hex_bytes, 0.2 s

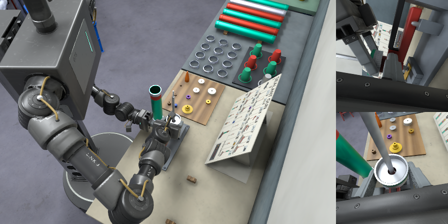R -1 993 653, 29 57 77, 94 -1 -34, 66. L -47 1030 640, 89 0 -46, 0 100 0, 0. Base. Camera 1109, -2 82 58, 100 2 0

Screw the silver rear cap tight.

80E7F97FF4DA80BA2C75B800800800800800800FFE800800800
